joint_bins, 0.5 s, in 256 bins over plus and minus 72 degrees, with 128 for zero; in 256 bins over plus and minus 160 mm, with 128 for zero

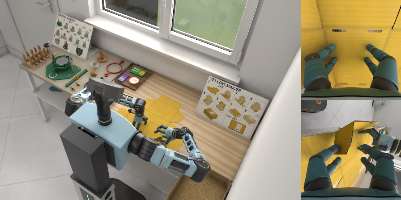R joints 39 65 -67 108 -65 47 105, 397 -122 75, 0 79 -62, 0 62 79, 50, tips 19 -34 131, 19 33 131, -19 33 131, -19 -33 131. L joints 63 25 -90 97 -116 82 73, 413 48 17, 0 0 -100, 100 0 0, 70, tips 19 43 131, 19 -43 131, -19 -43 131, -19 43 131. Torso joints 680. Base. Camera -531 -607 1492, 59 36 -72, 55 -84 3

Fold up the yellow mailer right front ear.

132 119 124 128 118 125 141 111 128 129 128 128 128 128 128 128 128 128 128 128 128 128 128 128 128 128 128 152 128 127 128 128 128 128 128 128 128 128 128 128 128 128 128 128
